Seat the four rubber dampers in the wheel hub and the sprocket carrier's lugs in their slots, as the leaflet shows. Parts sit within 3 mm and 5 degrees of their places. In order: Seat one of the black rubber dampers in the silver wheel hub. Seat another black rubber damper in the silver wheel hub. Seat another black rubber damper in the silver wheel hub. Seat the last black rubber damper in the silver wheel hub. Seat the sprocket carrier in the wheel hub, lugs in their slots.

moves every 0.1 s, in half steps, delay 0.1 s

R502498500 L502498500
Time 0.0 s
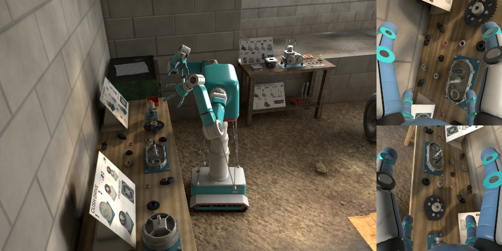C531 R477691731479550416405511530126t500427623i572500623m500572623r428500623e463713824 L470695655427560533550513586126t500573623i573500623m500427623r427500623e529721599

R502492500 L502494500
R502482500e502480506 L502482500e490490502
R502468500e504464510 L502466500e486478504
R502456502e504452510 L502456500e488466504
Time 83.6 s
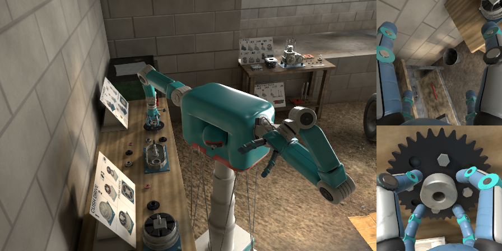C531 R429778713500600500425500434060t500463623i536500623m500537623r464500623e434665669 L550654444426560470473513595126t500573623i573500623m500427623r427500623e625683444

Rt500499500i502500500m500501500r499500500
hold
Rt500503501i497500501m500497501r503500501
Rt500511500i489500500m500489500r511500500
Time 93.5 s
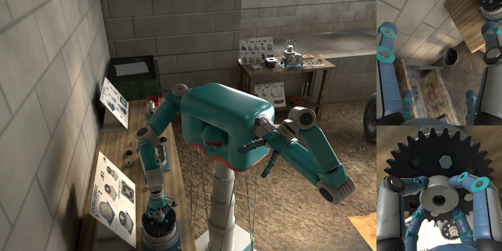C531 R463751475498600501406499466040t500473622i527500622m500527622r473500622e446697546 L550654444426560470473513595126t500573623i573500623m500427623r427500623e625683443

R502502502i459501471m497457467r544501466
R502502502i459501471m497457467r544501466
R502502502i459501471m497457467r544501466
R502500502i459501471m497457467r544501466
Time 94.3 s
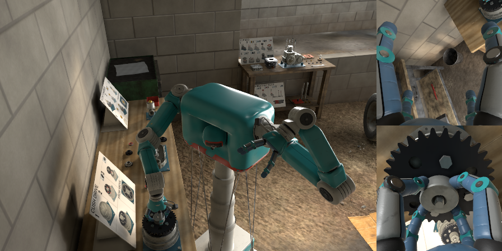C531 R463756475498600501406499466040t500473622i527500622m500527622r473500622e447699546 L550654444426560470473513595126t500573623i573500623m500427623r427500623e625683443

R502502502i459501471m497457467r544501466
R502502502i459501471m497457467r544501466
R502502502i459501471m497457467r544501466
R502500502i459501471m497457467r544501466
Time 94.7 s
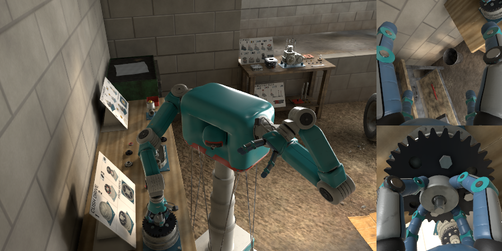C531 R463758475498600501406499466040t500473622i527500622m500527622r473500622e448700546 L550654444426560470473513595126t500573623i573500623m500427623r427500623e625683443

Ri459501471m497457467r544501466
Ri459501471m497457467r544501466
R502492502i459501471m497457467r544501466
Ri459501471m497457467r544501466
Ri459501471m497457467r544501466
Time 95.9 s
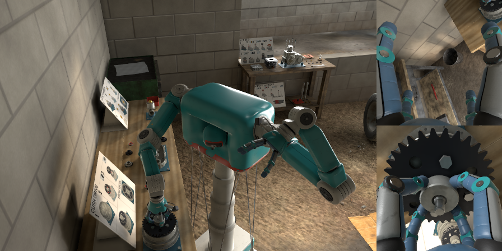C531 R463758475498600501406498466044t500472623i529500622m500529623r471500623e448700546 L550654444426560470473513595126t500573623i573500623m500427623r427500623e625683443

Rt500497500i503500500m500502500r498500500
Rr498500500
Rm500501500
hold
R500486502t500492500i508500500m500508500r492500500
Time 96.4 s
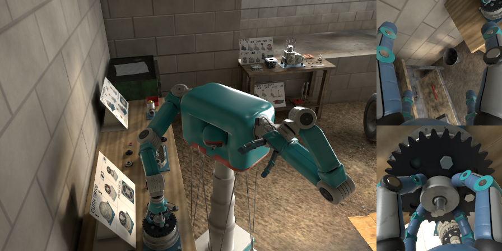C531 R463758475498600501406499466049t500469623i531500622m500531623r468500623e448700546 L550654444426560470473513595126t500573623i573500623m500427623r427500623e625683443

R500466504498500500500t500488500i512500500m500512500r488500500
R498444510494500500500
R497426522486498502500t500494500i507500500m500507500
R493422534478496507500
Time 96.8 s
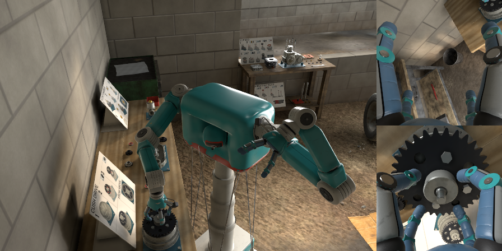C531 R463751476498600499406498466068t500459623i540500623m500541623r459500623e445698548 L550654444426560470473513595126t500573623i573500623m500427623r427500623e625683443

R492430546474494509500
R490438556470494509500
R488440564470492509500
R486444572478490509500e444492570
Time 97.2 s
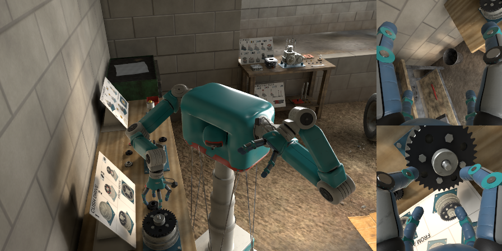C531 R460736485493597479408486464073t500457623i543500623m500544623r457500623e430698560 L550654444426560470473513595126t500573623i573500623m500427623r427500623e625683443

R485450581488490510500
R483454587494490510500
R483458589498488508500
R483462583500488508500e462470563
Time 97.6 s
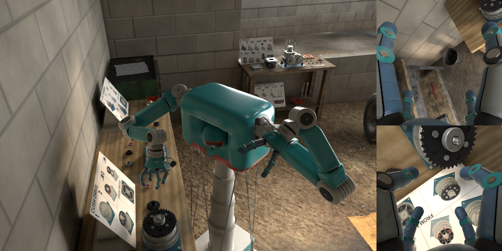C531 R456724504488593466413474459074t500457623i543500623m500544623r456500623e417695579 L550654444426560470473513595126t500573623i573500623m500427623r427500623e625683444

R484466573498490508500e464454561
R486470558498492506500e472462555
R490476546500494504500e483476541
R495484530500496502500
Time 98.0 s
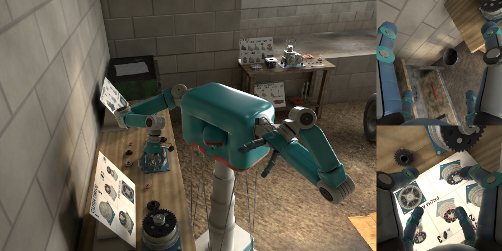C531 R452718518486592464417469454074t500457623i543500623m500544623r456500623e412689589 L550654444426560470473513595126t500573623i573500623m500427623r427500623e625683444

R498492512500498502500
hold
hold
hold
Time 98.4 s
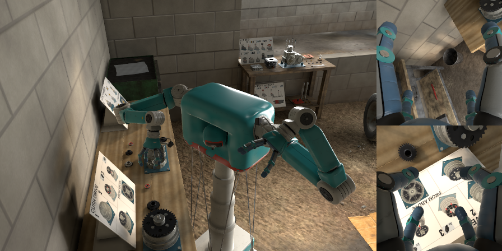C531 R451716522485592463418468452074t500457623i543500623m500544623r456500623e410687592 L550654444426560470473513595126t500573623i573500623m500427623r427500623e625683444

hold
hold
R500498500
hold
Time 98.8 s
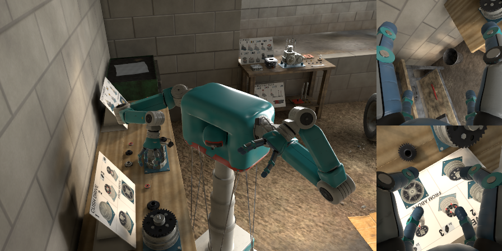C531 R451716522485592463418468452074t500457623i543500623m500544623r456500623e410687592 L550654444426560470473513595126t500573623i573500623m500427623r427500623e625683444

R500498500
hold
hold
hold
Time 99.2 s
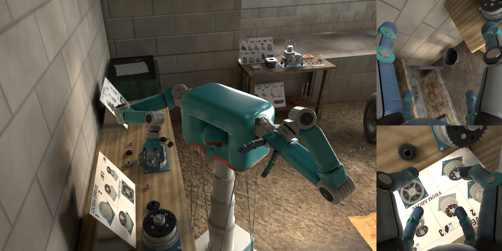C531 R451716521485592463418468452074t500457623i543500623m500544623r456500623e411687592 L550654444426560470473513595126t500573623i573500623m500427623r427500623e625683444

done
